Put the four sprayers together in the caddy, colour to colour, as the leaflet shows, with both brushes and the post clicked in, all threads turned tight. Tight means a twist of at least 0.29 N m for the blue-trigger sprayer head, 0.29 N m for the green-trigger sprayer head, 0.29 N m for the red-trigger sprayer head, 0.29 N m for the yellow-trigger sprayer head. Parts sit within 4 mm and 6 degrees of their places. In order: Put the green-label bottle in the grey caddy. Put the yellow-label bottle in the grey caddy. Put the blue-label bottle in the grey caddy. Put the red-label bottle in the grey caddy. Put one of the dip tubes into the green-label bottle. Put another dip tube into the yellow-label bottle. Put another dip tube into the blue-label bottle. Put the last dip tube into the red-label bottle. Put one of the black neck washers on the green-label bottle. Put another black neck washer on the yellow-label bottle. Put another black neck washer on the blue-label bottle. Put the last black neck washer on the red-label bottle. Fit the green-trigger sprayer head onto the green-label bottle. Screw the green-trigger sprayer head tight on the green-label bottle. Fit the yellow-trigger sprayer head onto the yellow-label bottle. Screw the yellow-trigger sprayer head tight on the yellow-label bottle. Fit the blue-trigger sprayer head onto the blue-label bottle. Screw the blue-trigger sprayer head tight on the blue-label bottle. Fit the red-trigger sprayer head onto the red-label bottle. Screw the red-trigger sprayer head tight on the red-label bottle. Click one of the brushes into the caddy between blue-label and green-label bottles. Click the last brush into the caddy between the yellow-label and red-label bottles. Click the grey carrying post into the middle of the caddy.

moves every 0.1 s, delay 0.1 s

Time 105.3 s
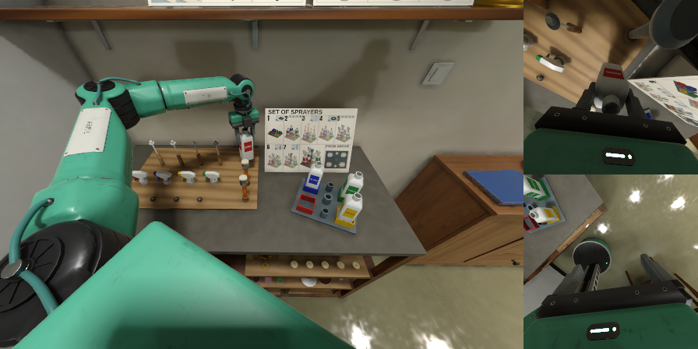C546 R628552271500600500587500451110e629494178 L484609408500600500592500540053e408547355 E529546

L542482473500514500500
L543493468500515500500e526493508
L542500466500515500500e527495508
L541503464500516500500e526497507
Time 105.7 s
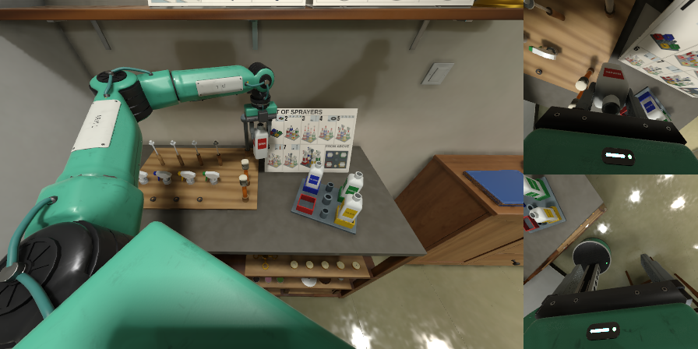C546 R627552271500600500587500451110e629494178 L501601398500600500598500521053e417543358 E529546

L539505463500516500500e527500507
L538507462500515500500e530502507
L537507461500515500500e530501506
L535508462500515500500e531501505
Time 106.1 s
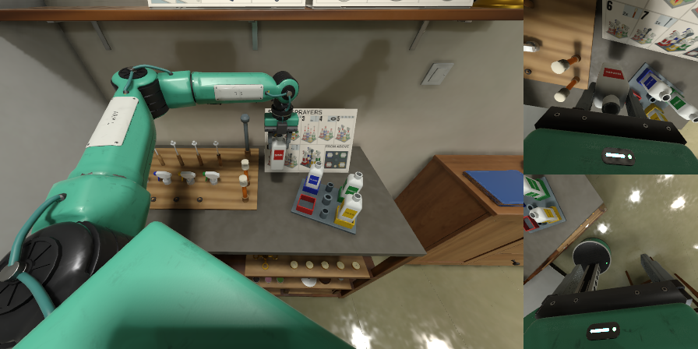C546 R627552271500600500587500451110e629494178 L518604383500600500600500499053e428542361 E529546

L533507463499514499500e530501504
L531506466499513499500
L527505468500512500500
L524506471500511500500
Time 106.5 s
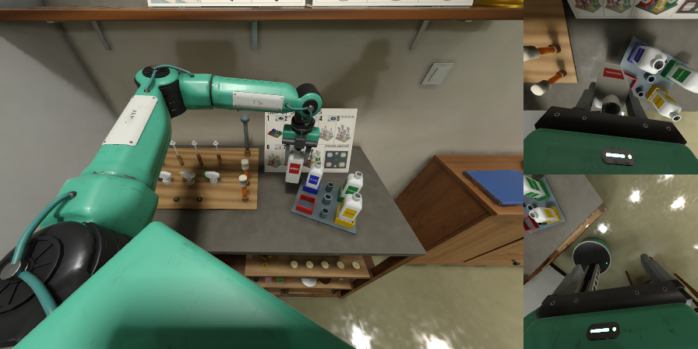C546 R627552271500600500587500451110e629494178 L532607368500600500598500478053e440542363 E529546

L520506475500509500500
L518507477500508499500
L514509481500507499500
L511512485500506500500
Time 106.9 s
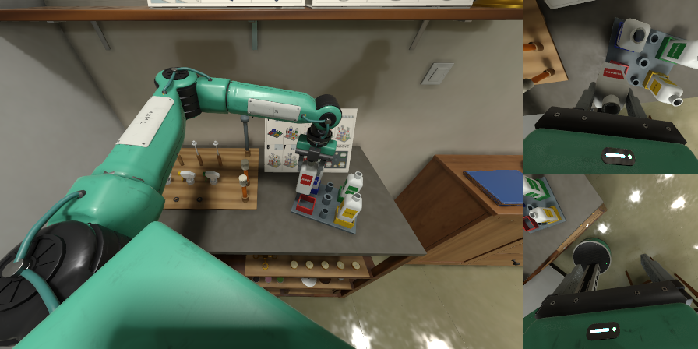C546 R627552271500600500587500451110e629494178 L542610357500600500594500465053e450544363 E529546

L506514492500503500500
L502515497
L499514499
L498512500
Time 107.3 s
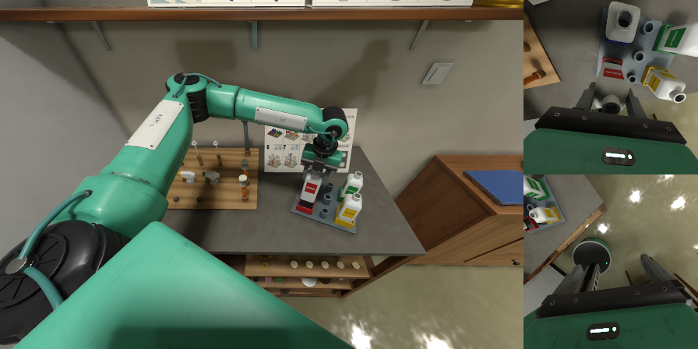C546 R627552271500600500587500451110e629494178 L545615353500600500592500460053e454547363 E529546

L498506500
L498502500
hold
hold
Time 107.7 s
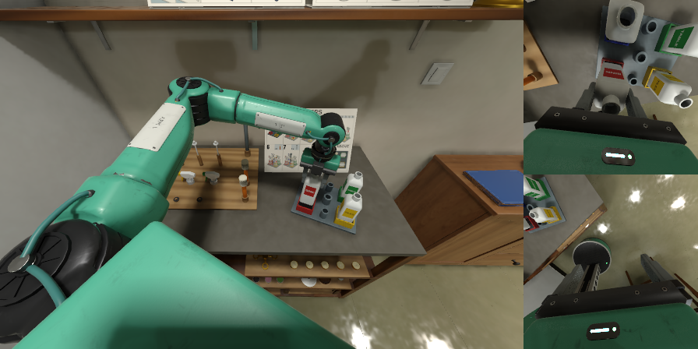C546 R627552271500600500587500451110e629494178 L545619353500600500592500460053e454549363 E529546

hold
hold
hold
L499499499
hold
L498499499
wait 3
L499506499
L499513498e504504500
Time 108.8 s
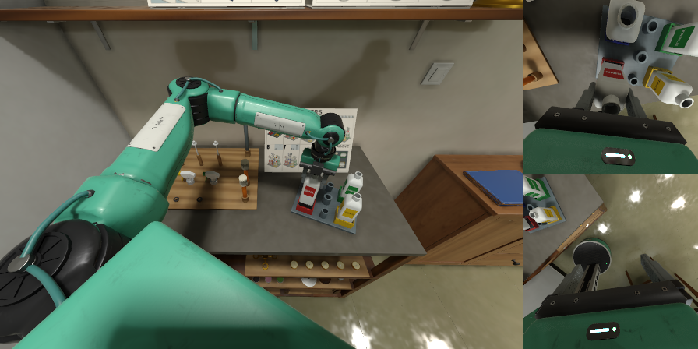C546 R627552271500600500587500451110e629494178 L545619353500600500592500460053e454549363 E529546

L499518498
L500519499
L499523499
L498530499
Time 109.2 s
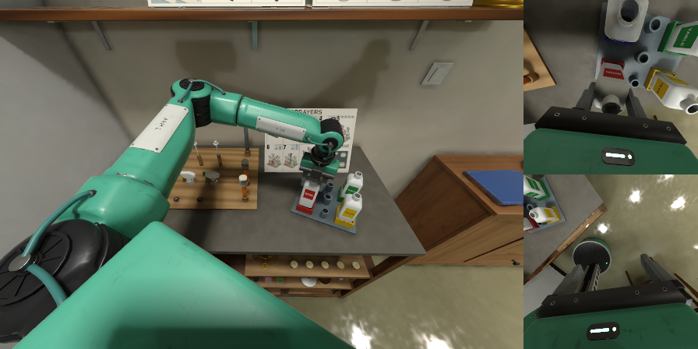C546 R627552271500600500587500451110e629494178 L545623353499600501592501460053e456550364 E529546

L496530500
hold
hold
L498500499
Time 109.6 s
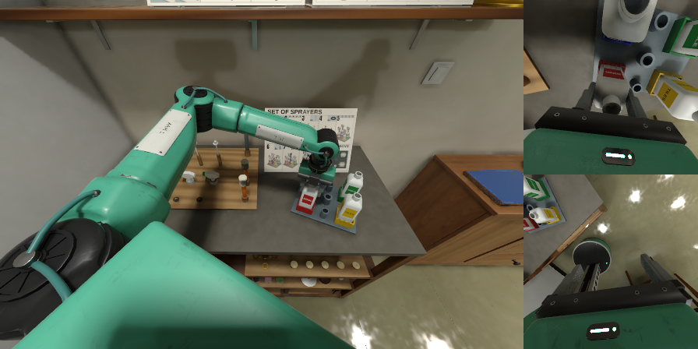C546 R627552271500600500587500451110e629494178 L545631352501600499592499460053e455554363 E529546

L498500499501500501524
hold
L498500500
hold
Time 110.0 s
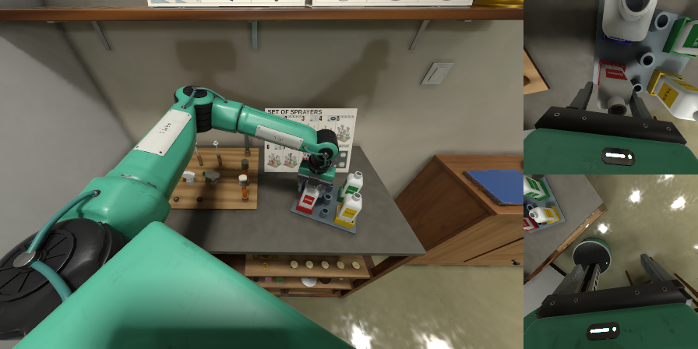C546 R627552271500600500587500451110e629494178 L545631352501600500592500460076e455554364 E529546

hold
hold
hold
hold
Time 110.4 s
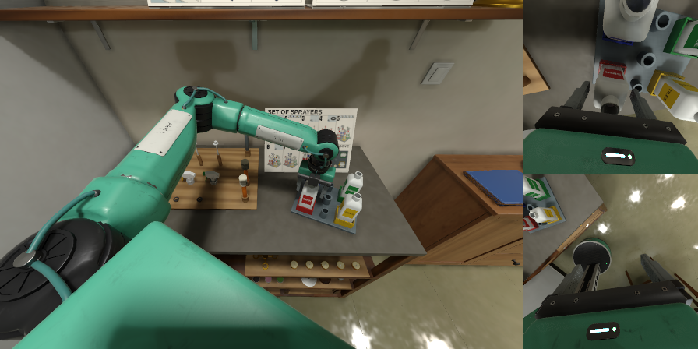C546 R627552271500600500587500451110e629494178 L545631352500600500592500460077e455554364 E529546

L499488500
L499476499
L499464499
L496460500500500500494
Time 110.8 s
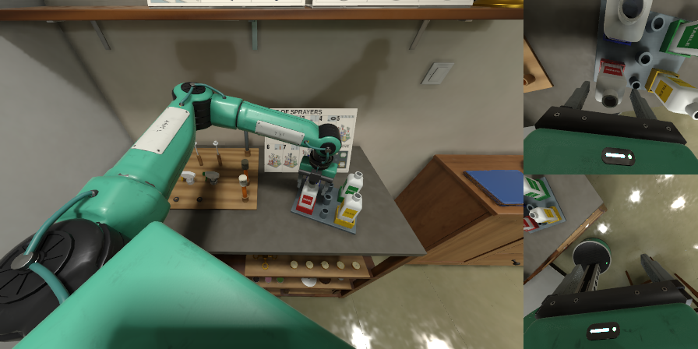C546 R627552271500600500587500451110e629494177 L545625352500600500592500460077e455552364 E529546

L484462509500499500500
L470469519500497500493
L459482526500495500500e460492499
L454491528500495500493e456495497
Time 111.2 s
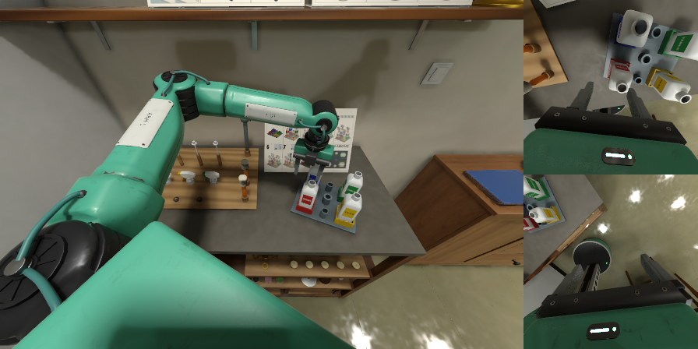C546 R627552271500600500587501451110e629494178 L537611358500600501593500462064e447545364 E529546

L452496529499494500500e455499495
L453498529499495500493
L453496530500495500500
L453497530501495501494
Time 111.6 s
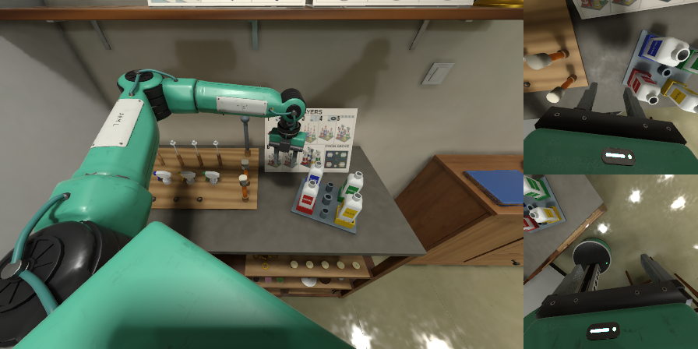C546 R627552271500600500587500451110e629494178 L518609370501600500595499470050e428544361 E529546

L452497530500494501500
L453497529500494500492e467503489
L452497529500494500500e466501487
L453496529500495500494e472501488
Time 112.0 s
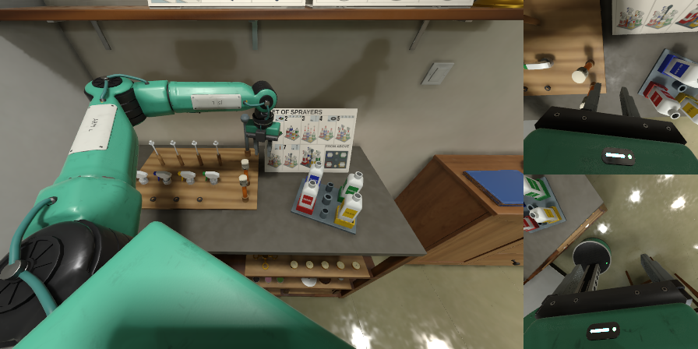C546 R628552271500600500587500451110e629494178 L499608383501600500597499478036e412546357 E529546

L453496529500495500500
L454496529501495500500
L454497529501495501500
L454497529500495501500
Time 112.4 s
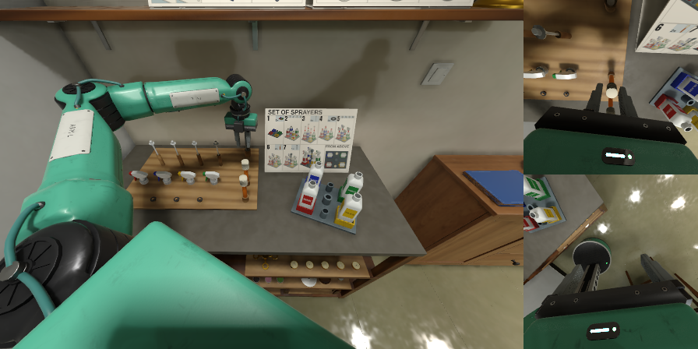C546 R628552271500600500587500451110e629494178 L480607395501600500599499485030e399547351 E529546

L453497529500494500500
L454496529500494500500e485500490
L457497527500495500500
L460498525501496500500
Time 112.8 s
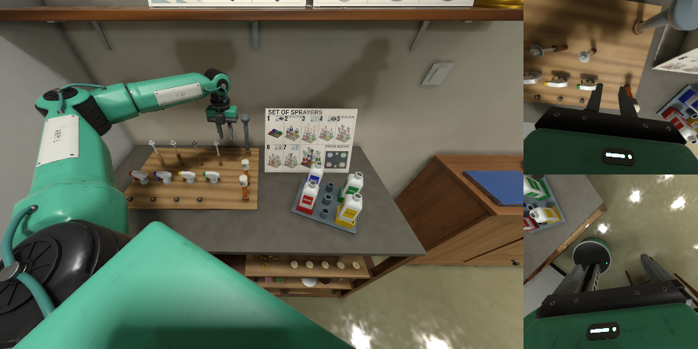C546 R628552271500600500587500451110e629494178 L461606408501600500600499493030e392549347 E529546

L466504520501496501500
L472508517500496501500
L484512510500498500500
L494513503
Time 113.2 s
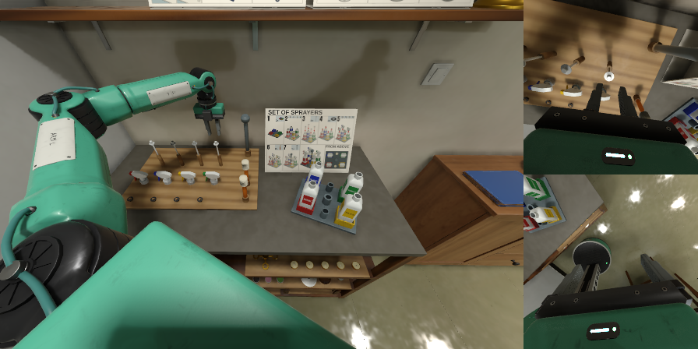C546 R628552271500600500587500451110e630494178 L447609416500600499600500498030e389550345 E529546

L500510499
hold
hold
hold
